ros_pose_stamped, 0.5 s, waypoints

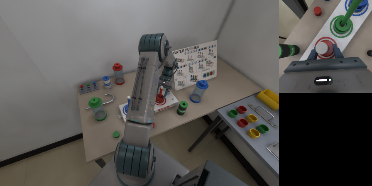R 206 -441 929, -9 49 -87, 99 17 -1, 48. Base. Head -52 49. Camera -29 88 1610, 40 -52 -75, -79 -61 0
pose: {position: {x: 0.2055, y: -0.4415, z: 0.9294}, orientation: {x: -0.623, y: -0.738, z: -0.165, w: 0.200}}
gripper: {position: 0.0485}
base: {forward: 0.0000, left: 0.0000, turn_left: 0.000}
head: {pan: -0.910, tilt: 0.855}

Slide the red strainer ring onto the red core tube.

pose: {position: {x: 0.2056, y: -0.4420, z: 0.9206}, orientation: {x: -0.623, y: -0.738, z: -0.165, w: 0.200}}
gripper: {position: 0.0464}
head: {pan: -0.908, tilt: 0.855}
